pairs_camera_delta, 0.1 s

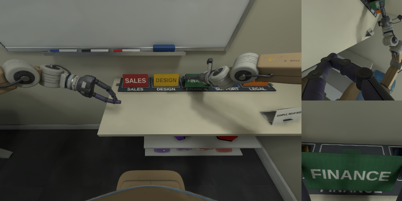R 275 -134 648, 0 -21 98, 100 0 0, 126, tips 0 -83 140, 0 83 141. L -141 -25 474, 91 26 31, 38 -81 -44, 0, tips 0 -27 137, 0 -34 156. Base. Head 0 50. Camera 1241, 0 -64 -77

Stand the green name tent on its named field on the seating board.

R: position x=+2 y=-9 z=+21 rotation rx=-0.1 ry=+0.1 rz=-0.1 thumb thumb_x=+0 thumb_y=+7 thumb_z=+4 index index_x=+0 index_y=-11 index_z=+5 | L: position x=+0 y=-1 z=+1 rotation rx=-0.1 ry=+0.0 rz=-0.1 grip=+1 thumb thumb_x=+0 thumb_y=-6 thumb_z=-6 index index_x=+0 index_y=+12 index_z=-1 | base forward=+0 left=+0 turn_left=+0.0 | head pan=-0.1 tilt=+0.0
